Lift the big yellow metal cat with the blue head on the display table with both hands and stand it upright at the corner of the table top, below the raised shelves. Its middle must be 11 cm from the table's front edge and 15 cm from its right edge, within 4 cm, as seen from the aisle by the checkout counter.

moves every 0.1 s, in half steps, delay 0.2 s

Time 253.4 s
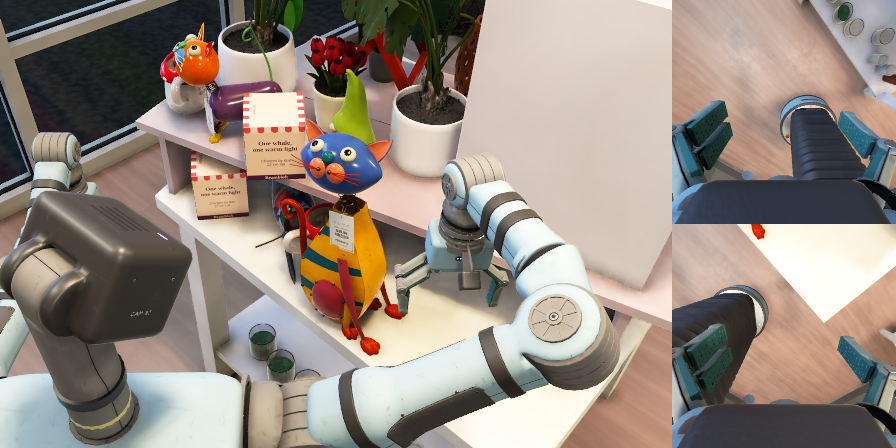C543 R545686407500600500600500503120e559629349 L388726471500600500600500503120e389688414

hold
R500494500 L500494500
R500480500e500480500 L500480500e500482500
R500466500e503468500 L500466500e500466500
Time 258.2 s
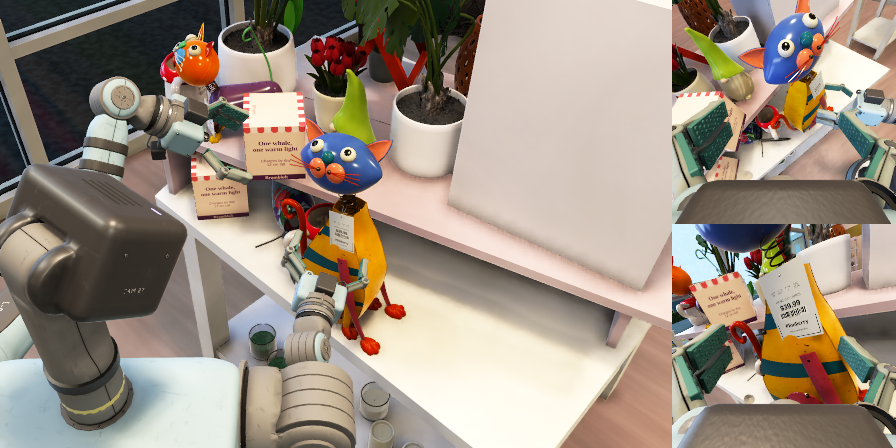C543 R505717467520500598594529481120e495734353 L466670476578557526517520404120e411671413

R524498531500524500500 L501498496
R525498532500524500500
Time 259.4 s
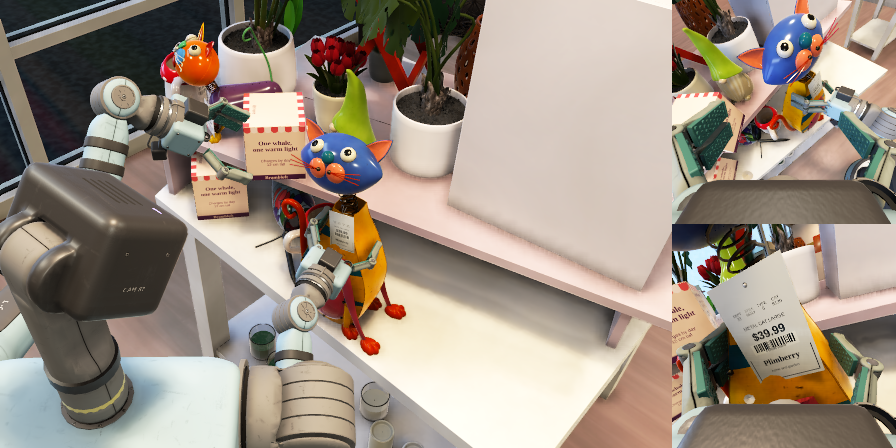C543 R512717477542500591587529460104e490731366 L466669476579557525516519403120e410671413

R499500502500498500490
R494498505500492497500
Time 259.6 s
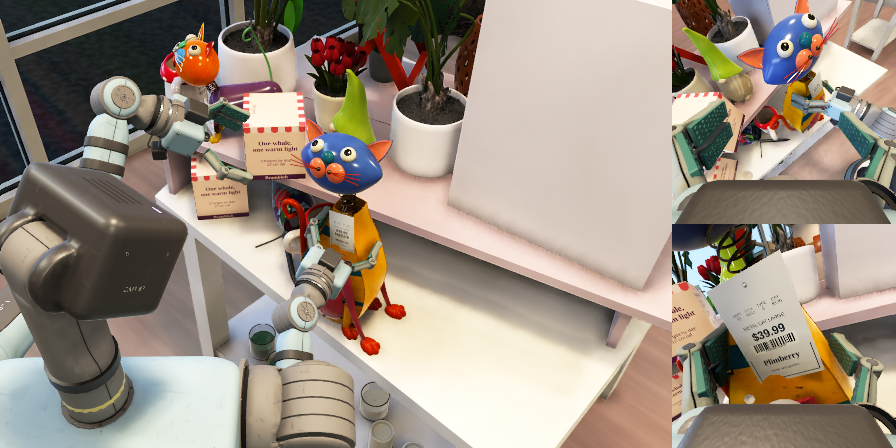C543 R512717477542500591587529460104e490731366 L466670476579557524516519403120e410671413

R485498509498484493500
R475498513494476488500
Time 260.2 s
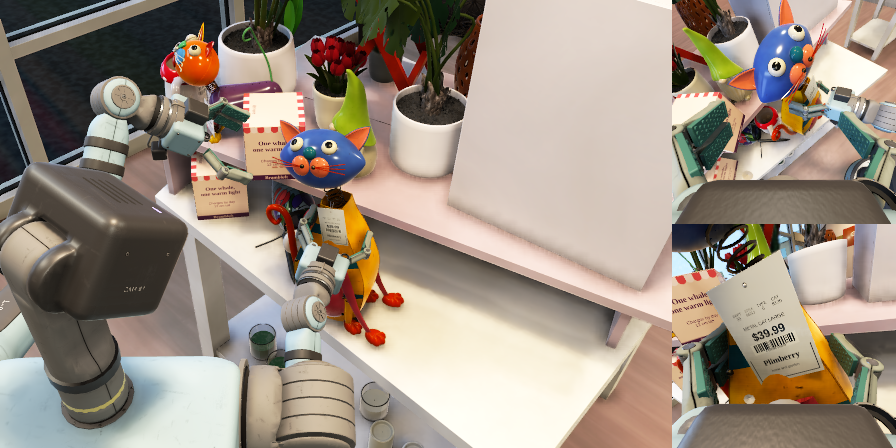C543 R505716481521500598596518479104e494732366 L466669476579557525516519403120e410671413

R473504502498486486500 L545530514
R487504500499492492500 L557540519
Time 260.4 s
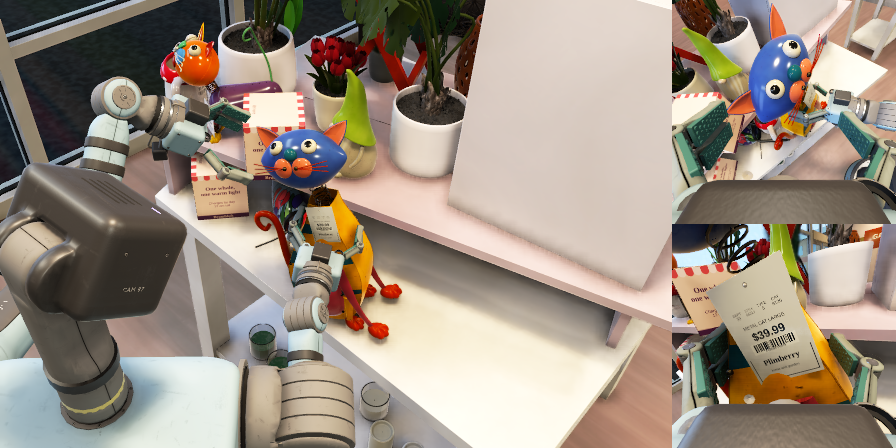C543 R501716481515500599598512485104e494732366 L467670476579557525516519403120e411671413

R497504500 L558540520
L551534516
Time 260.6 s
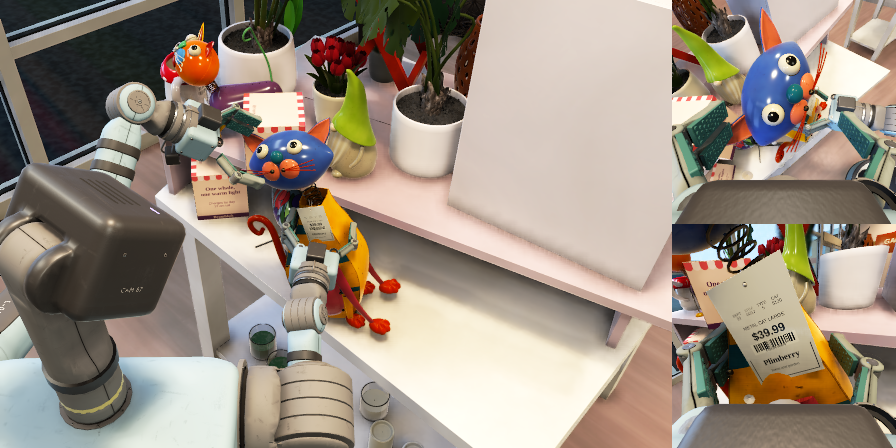C543 R498716481511499599599508489104e494732366 L474675478579557524516519403120e414669412

R500504500500500497500 L538526509501500498500
L528522499498502499460
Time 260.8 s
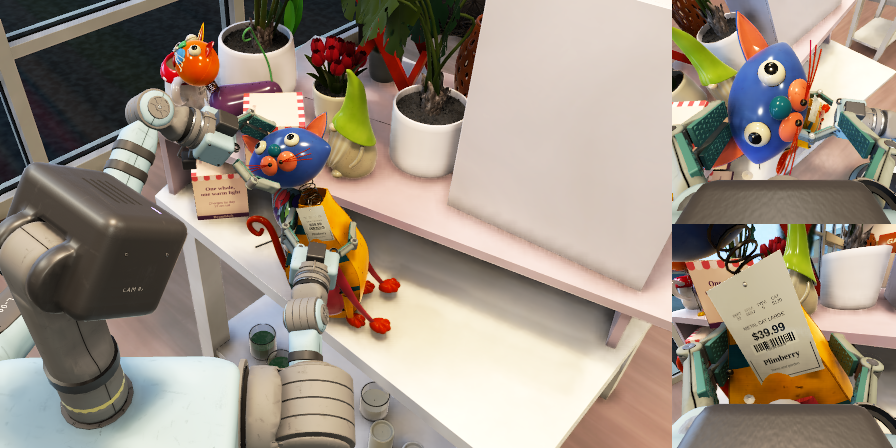C543 R499716481510499599599509490104e494732366 L478678480579557525517520403120e415667412

R494506508 L519518495494504498460
L515516494492506497460
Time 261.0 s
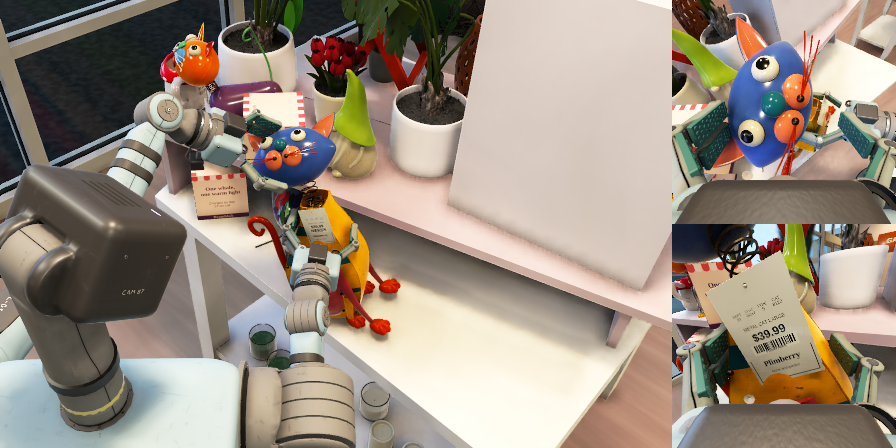C543 R499716480511499599599509489104e495732365 L480679481578556528518523404120e417664412

L515516491
L517520485490508497460
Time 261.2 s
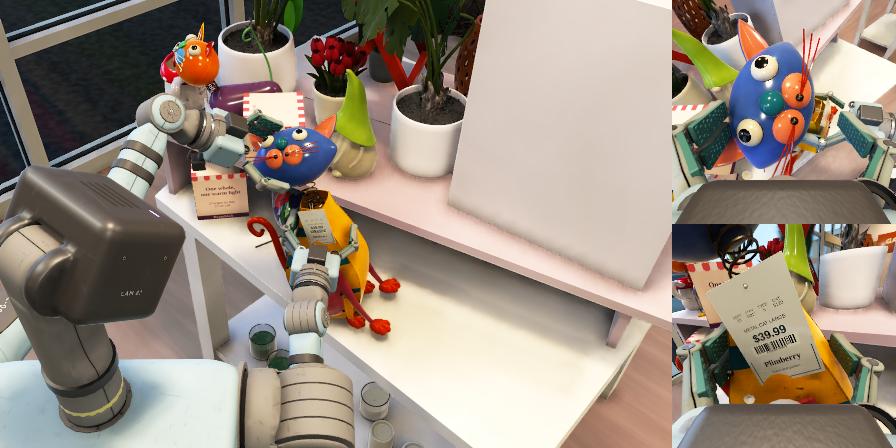C543 R499716480511499599599509489104e495732365 L480678482577556530519524405112e417664412

L519522482488510499460
L522526482487510497460
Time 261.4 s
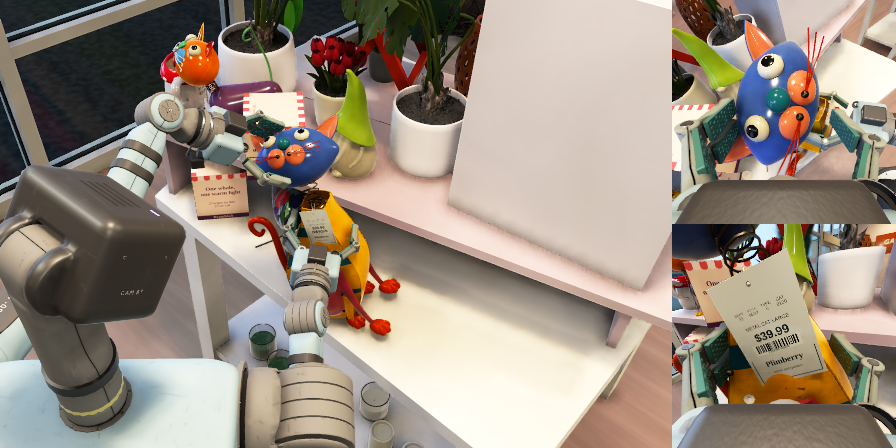C543 R500716480512500599599508488105e495732365 L479678483577556531520525405100e417665412

L522528482487512497460
L522530482487512497460
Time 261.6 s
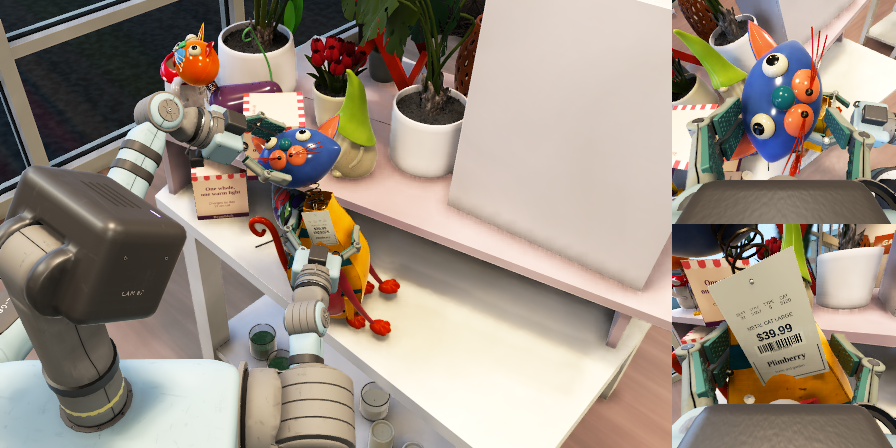C543 R500717480512500599599508488105e495732365 L479677483577556532521525406090e417665412

L520530480487512497460
L522532479487512497490
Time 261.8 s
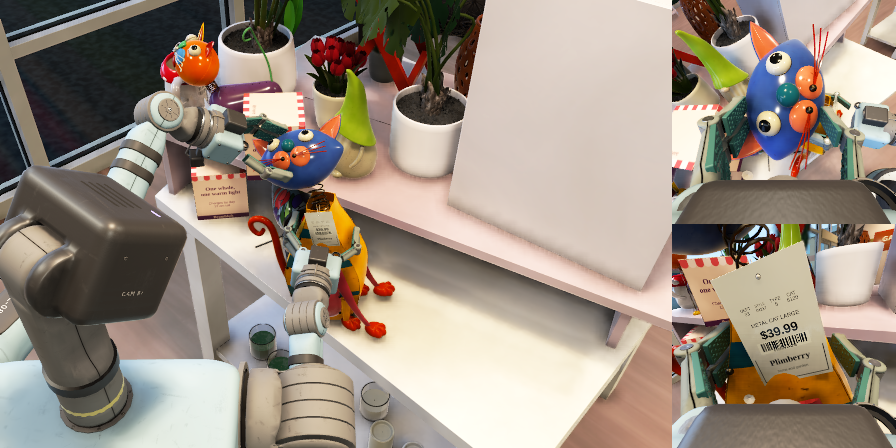C543 R500717480513501599599509487106e495732365 L479677483577555532521525406083e417665412

L522530479486512499490
L520530480487512500490
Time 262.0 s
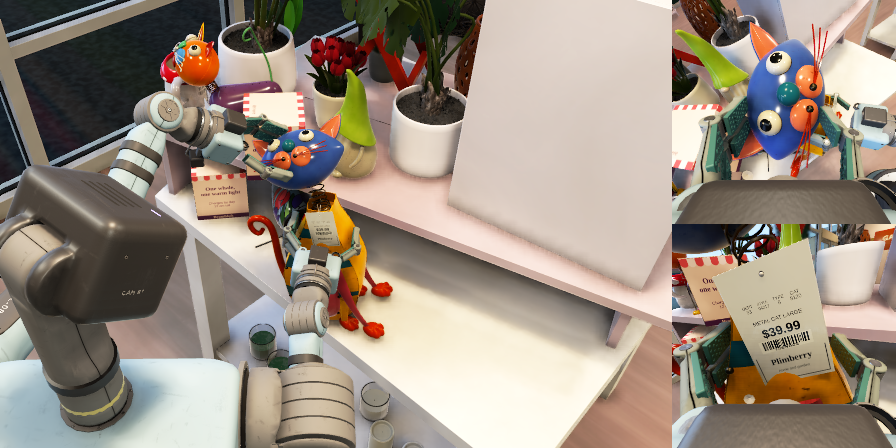C543 R500717480512501599599509487107e494732365 L479677483577555532521525406082e417665412

hold
hold
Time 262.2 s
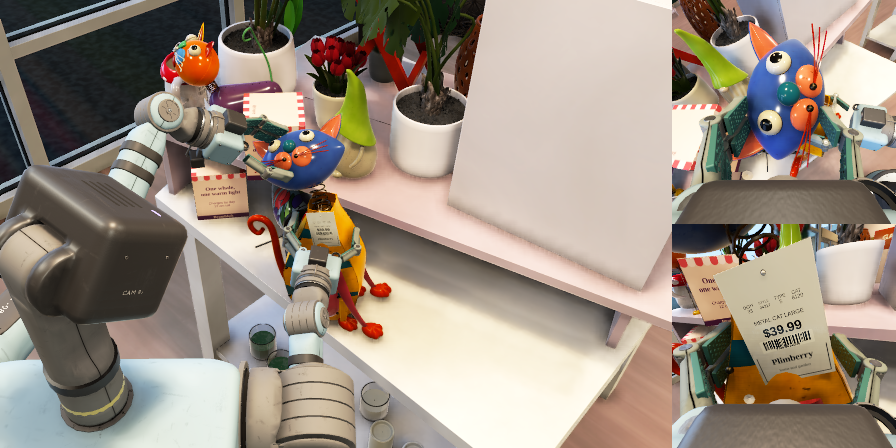C543 R500718480513501599599510487107e494732365 L480677483577555532521524405082e417665412

hold
hold
R489496511 L494510472488514499538
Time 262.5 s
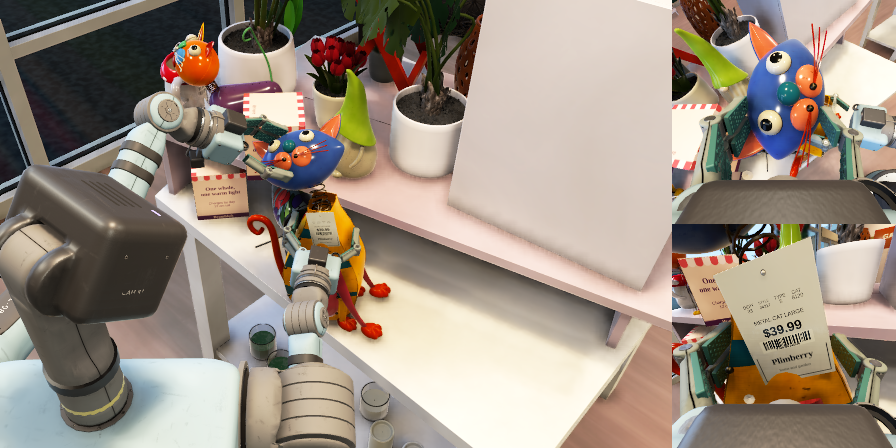C543 R500718480513501599599510487107e494732365 L479677483577555532522524405082e417665412

R489500511 L467490464
R493502509501496493500 L443468466492510504500
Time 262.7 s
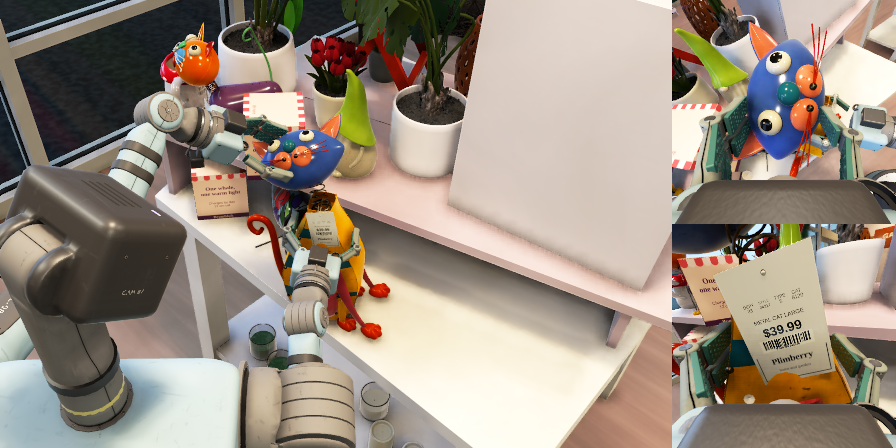C543 R499718480511501599599510489107e494732365 L478677481578555530520523405088e416668412

R493500499500496497500 L431456472494506508500
R488502496496494495500 L449466478494504511500
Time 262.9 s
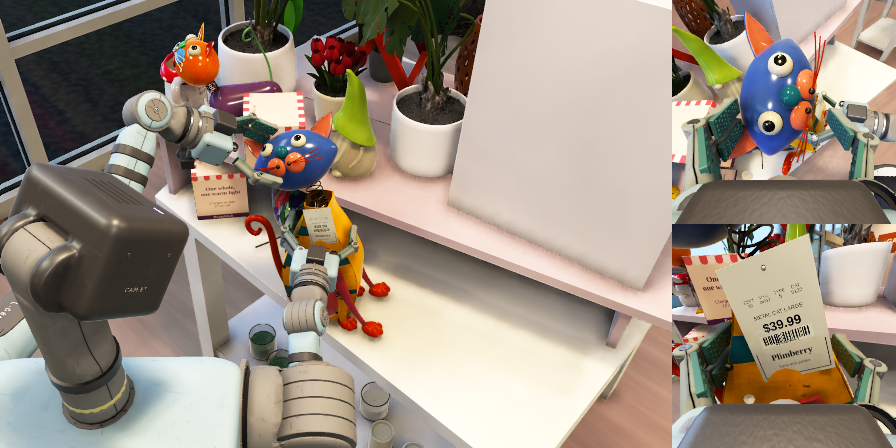C543 R499718482510500599599507490107e494732365 L475675479578556527518521404108e415670412

R480502497496488492500 L473480486496502512500
R474502500496484489500 L483488492496502515500
